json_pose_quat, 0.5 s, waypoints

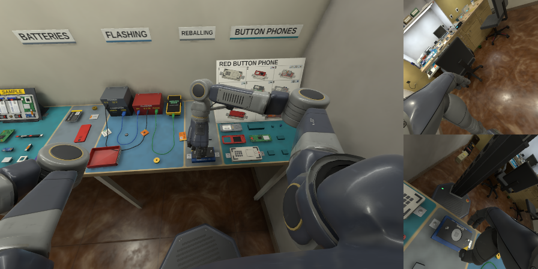R 431 -130 75, 20 4 -98, -93 32 -17, 56, tips 15 11 124, 24 82 126, 6 82 125, -10 40 63, -22 40 57. L 115 465 251, 2 1 -100, 77 -64 1, 96, tips 15 12 123, 21 -106 124, 4 -106 125, -13 -107 122, -28 -104 102. Base. Head -19 52. Camera 106 -24 592, 59 -20 -79, -32 -95 0
{"right": {"position": [0.431, -0.130, 0.075], "rotation": [0.093, -0.581, 0.807, -0.041], "gripper": 0.056, "thumb": [0.015, 0.011, 0.124], "index": [0.024, 0.082, 0.126], "middle": [0.006, 0.082, 0.125], "ring": [-0.010, 0.040, 0.063], "little": [-0.022, 0.040, 0.057]}, "left": {"position": [0.115, 0.465, 0.251], "rotation": [0.000, -0.904, -0.427, -0.011], "gripper": 0.096, "thumb": [0.015, 0.012, 0.123], "index": [0.021, -0.106, 0.124], "middle": [0.004, -0.106, 0.125], "ring": [-0.013, -0.107, 0.122], "little": [-0.028, -0.104, 0.102]}, "base": [0.000, 0.000, 0.000], "head": [-0.329, 0.900]}

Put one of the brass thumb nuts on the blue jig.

{"right": {"position": [0.444, -0.050, 0.095], "rotation": [0.328, -0.379, 0.865, -0.001], "index": [0.024, 0.082, 0.125], "ring": [-0.010, 0.040, 0.066], "little": [-0.021, 0.039, 0.059]}, "left": {"position": [0.114, 0.465, 0.252]}, "head": [-0.327, 0.901]}
